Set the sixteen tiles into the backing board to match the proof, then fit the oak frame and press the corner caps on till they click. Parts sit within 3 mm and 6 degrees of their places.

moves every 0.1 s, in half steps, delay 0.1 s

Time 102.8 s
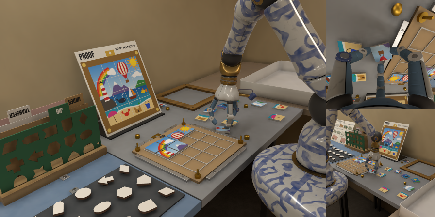C522 R549616497490599489418485444053t500465647i529517647m470517647e563501443

hold
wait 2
R499504497
R500510496501498498500e487508499
R499512497
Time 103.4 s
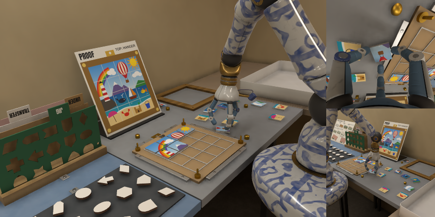C522 R549616497490599489419486444056t500464647i531518647m469518647e563501443

R498508499
R500504500
R500502500
R500502500
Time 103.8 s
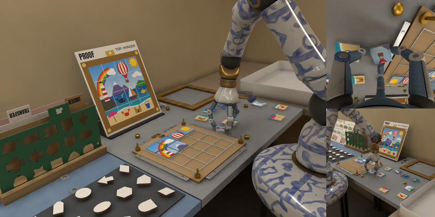C522 R549618497491599489419486443056t500464647i531518647m469518647e561502443

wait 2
Rt500503500i497498500m503498500
Rt500505500i495497500m504497500
Rm504497500
Rt500505500i495497500m504497500
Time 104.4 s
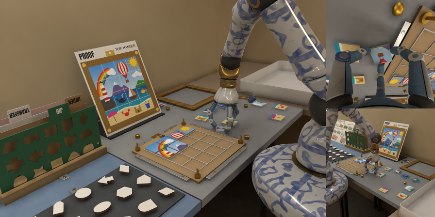C522 R549618497491599489419486443051t500466647i529517647m471517647e561502443

Rt500505500i495497500m505498500
Rt500502500i495497500m505498500
Rt500503499i496498499m504498499
Rt500506498i492495497m508496497
Rt500507497i491494496m510495496
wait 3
R499484497
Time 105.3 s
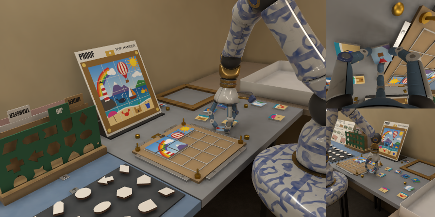C522 R549618497491599489419486443045t500469647i526515647m473515647e561502443

R490470494501504498500
R458470475501518496500
R425476455503532493500
R405486442504544489500e466510428
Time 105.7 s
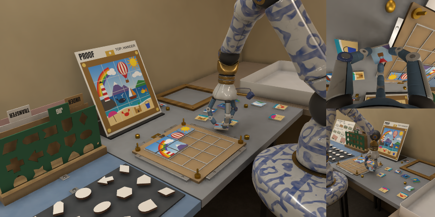C522 R545613494491599490415488448045t500469646i526515647m474516647e563500438

R399494440507552488500e452522422
R405500442508550490500e454528427
R417500449507540494500e462528439
R438500462503528497500
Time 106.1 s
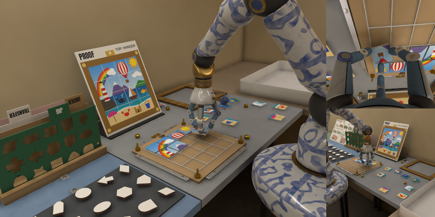C522 R524612482498600498402498480045t500469646i526515647m474516647e554504422

R458502475503518499500
R481506488
R493510495500502500500
R500508500
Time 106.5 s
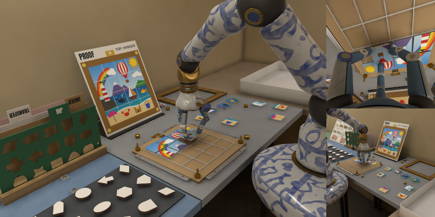C522 R515612476500600500400500495045t500469646i526515647m474516647e550508416

R500504500
hold
hold
R497502501499502502500
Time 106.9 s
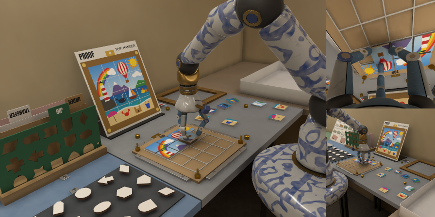C522 R514613476500600500400500495045t500469646i526515647m474516647e549508416

R495504502
R497510503500502500500
R499516502
R500514500
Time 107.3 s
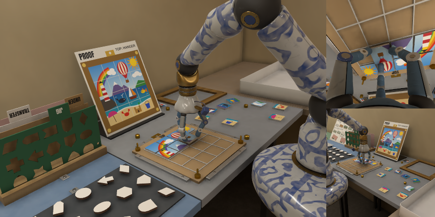C522 R514615477500600500400500496045t500469646i526515647m474516647e548509417

R500508500
R500506500
hold
hold
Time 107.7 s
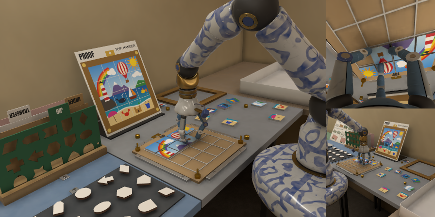C522 R513617476499600500400499496045t500468647i526514647m474516647e547510417

Rt500507498i491496496m507495497
Rt500503499i496499498m502498499
Rt500498500i502502499m497501500
Rt500497500i504503500m496502500
Rt500496500i505503500m495502500
Ri505503501m494502501
Rt500497500i505503501m494502501
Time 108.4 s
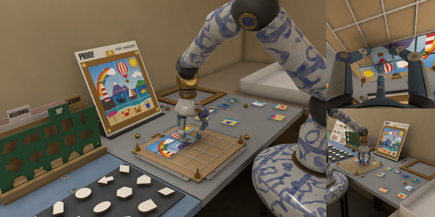C522 R514617477499600500400499496048t500466646i527515646m473516646e547510417

Ri505504501m494503501
Rt500498500i507505501m492503501
Rt500499500i508505501m492504502
R500500500t500497500i511507501m488505502
R498496499i512507502m488506502
R505486504i510506501m489506501
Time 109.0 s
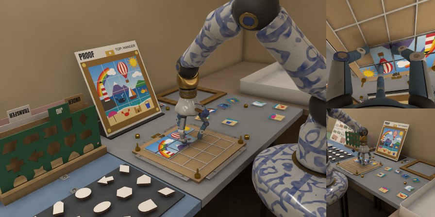C522 R514617476499600500400499496060t500462646i533520646m467519646e547510417

R517470516i503501500
R541466538i497498500m503499500e516484513
R568476566501502498500i495497500m506497500e514486534
R587488584501504498500i495497500e513488553
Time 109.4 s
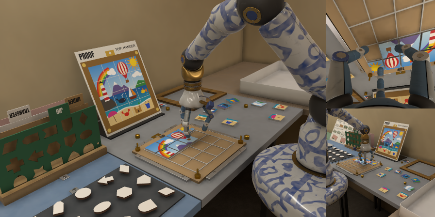C522 R520611482499600500400499496069t500461646i538522647m461522647e550507418

R597494591500504500500e512494561
R598498589500504500500e508500566
R597500591e505504569
R597500591501504498500e505508573
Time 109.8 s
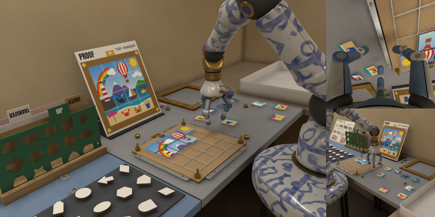C522 R541610501499600500400499499063t500461646i534520647m465520647e553505431

R597500591e509512575
R595500590501504498500e512516578
R595500590501504498500e513520581
R595500590503504499500e517524582
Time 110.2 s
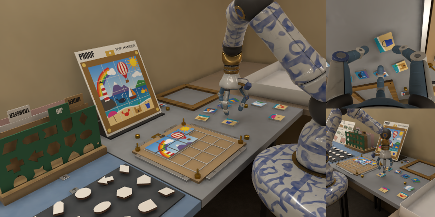C522 R561610521500600499400500502063t500461646i534520647m465520647e555508448

R597500591502504501500e522530584
R597500591502504501500
R597500591503504499500
R592502587503504499500
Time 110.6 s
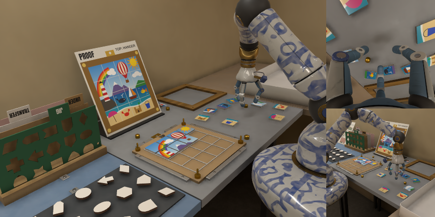C522 R583610541499600499400500505063t500461646i534520647m465520647e561514467

R586506582e542546577
R569512564502502501500e536544562
R546518542
R523518522
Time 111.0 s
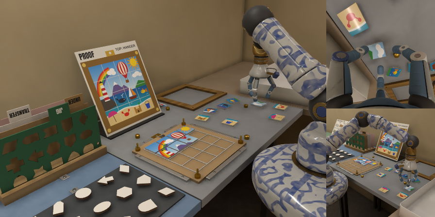C522 R600612556499600499400500507063t500461646i534520647m465520647e570524484

R505516509
R499510502t500504500i496498499m505497499
R498504499
Rt500500501i499499499m502499499
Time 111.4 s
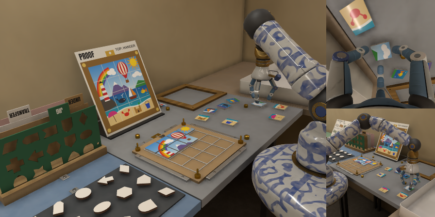C522 R602615558499600500400499507059t500462646i533519646m467519647e572526487

Rt500503499i495497499m505497499
R500500500t500502500i499499500m501500500
Rt500503499i498499500m503499500
Rt500506499i494497499m506497499
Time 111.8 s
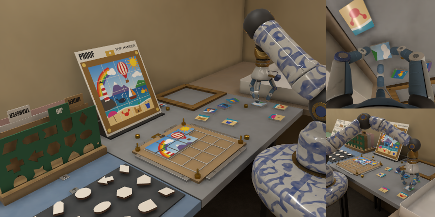C522 R601615558499600500400499507052t500465646i529517646m471517646e572526487

Rt500500501i501500501m499500501
Rt500499501
Ri503502501m496502501
hold
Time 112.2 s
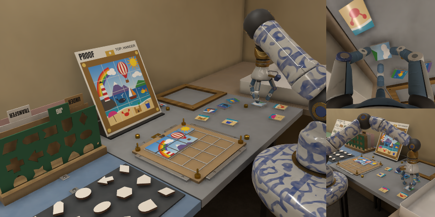C522 R601615558500600500400500507050t500466647i529516646m471516647e572526487

hold
hold
R501508498
R501516498
R501516498
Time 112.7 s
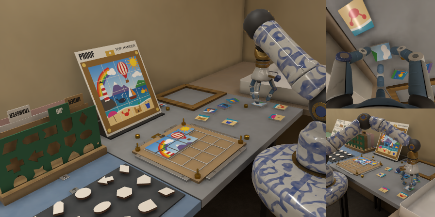C522 R601616558499600500400499507052t500466647i530517647m470517647e572527487

R500512500
R500508500
R500504500
hold
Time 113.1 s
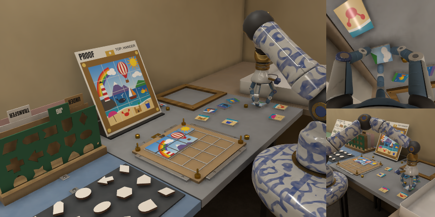C522 R602619558500600500400500507052t500466647i530517647m470517647e572528488

Rt500503500i498499500m503499500
Rt500505500i496497500m505497500
Rt500505500
Rt500505500i496497500m505497500
Rt500501500i499500500m501499500
Rt500505498i495497498m506497498
Rt500508497i491495497m510494496
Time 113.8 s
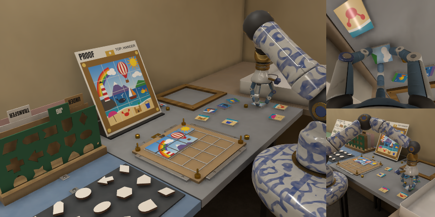C522 R602619558500600500400500507045t500470647i527515647m473516647e572527488

hold
Ri491495497
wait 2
R497484497
R490470492500504500500
R464466466500516500500
R434474439500528500500e447464438
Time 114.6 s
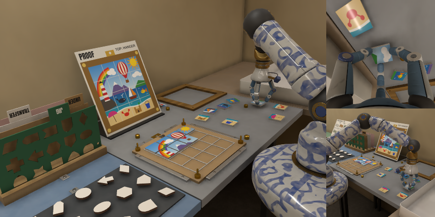C522 R601616557499600500400499508045t500470647i527515647m473516647e571526486

R415484423499536497500e436466424
R410492418498544499500e438472419
R411496417498548499500e443476417
R410498414498552499500e446482414
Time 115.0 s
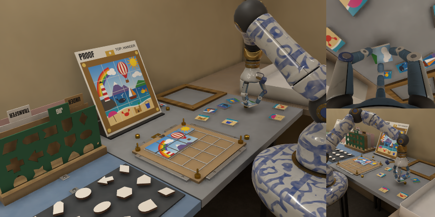C522 R584612542500600501406500533045t500470647i527515647m473516647e559518471

R408500413498554499500e449488413
R407500415499556502500e452494412
R409500416499558502500e455500409
R409500416498556499500e459506408
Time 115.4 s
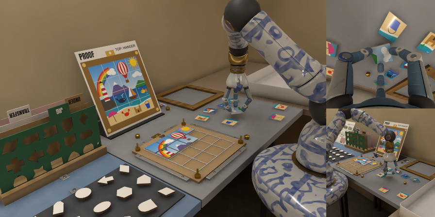C522 R564612524500600501426499567045t500470647i527515647m473516647e548515451

R409500416498554499500e466510409
R409500416497554501500e470514408
R410500414499552502500e475518408
R411500417499548502500e479520412
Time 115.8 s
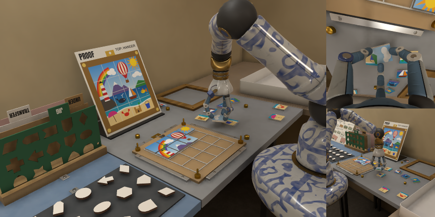C522 R544612506500600500460500591045t500470647i527515647m473516647e540517431

R418500424499540502500e488520424
R427502434497532501500e491520436
R447502450497522501500
R465502469500514500500
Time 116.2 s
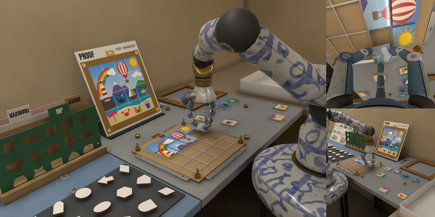C522 R527612489500600500489500599045t500470647i527516647m473516647e537521413

R484506485
R495508496499502502500
R500508500
hold
